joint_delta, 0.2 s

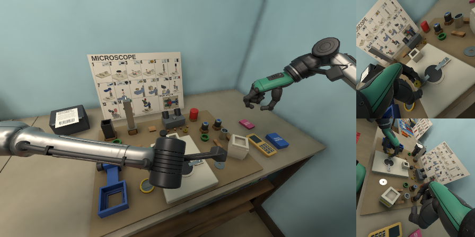R joints 67 75 -33 86 110 -91 -52, 504 -404 182, 0 0 -100, 46 89 0, 10, tips 18 30 106, 18 65 108, 6 44 74, -10 40 66, -21 39 59. L joints 107 16 -100 121 54 -89 105, 412 -68 60, 0 0 -100, -100 5 0, 25, tips 16 -27 124, 24 -67 127, 6 -67 127, -10 -43 56, -22 -42 51. Torso joints 180. Base. Head -14 26. Camera 185 -23 437, 76 -22 -61, -24 -97 5

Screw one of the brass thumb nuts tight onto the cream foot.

R498502501500502501498499t500500501i500499500m500500499r500500500l501500499 L493464506470504494502497t500499500i500502498m500503499r500500500l501501501 B500500500 E500500
